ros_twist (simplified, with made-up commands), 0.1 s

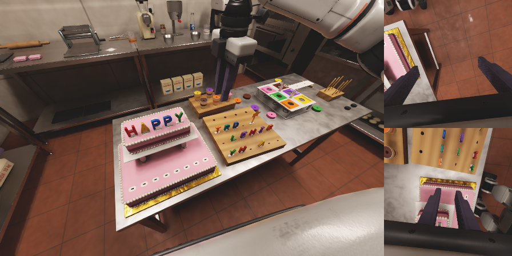R 484 -211 306, 0 0 -100, -99 -10 0, 30. L 392 411 320, 0 0 -100, 0 100 0, 128. Base. Head -15 48. Camera 146 -20 554, 65 -17 -74, -26 -97 0

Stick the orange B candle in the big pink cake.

right_twist: {linear: {x: -0.006, y: -0.222, z: -0.099}, angular: {x: 0.03, y: -0.02, z: -0.08}}
right_gripper: {position: 0.030}
left_twist: {linear: {x: 0.000, y: 0.000, z: 0.000}, angular: {x: 0.00, y: 0.00, z: 0.00}}
left_gripper: {position: 0.128}
cmd_vel: {linear: {x: 0.000, y: 0.000}, angular: {z: 0.00}}
head: {pan: 0.00, tilt: 0.00}
